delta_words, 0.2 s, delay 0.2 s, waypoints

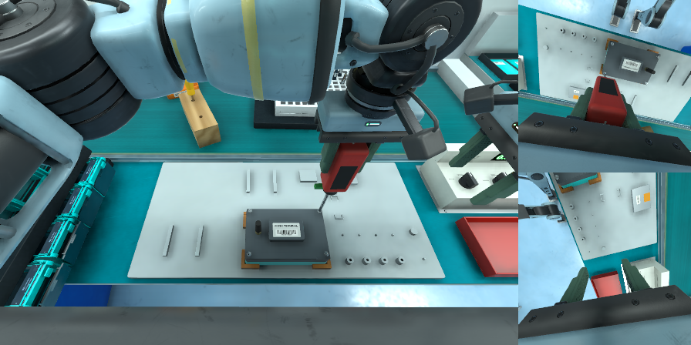R 333 294 200, 0 100 1, 2 -1 100, 60. L 133 288 223, 0 100 -1, -100 0 -1, 42. Base. Head 0 54. Camera 518, 0 81 58, 100 0 0

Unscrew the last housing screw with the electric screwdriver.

R right 0 tipaway 0 L up 40 tipaway 0 close 9 B500500500 E502500
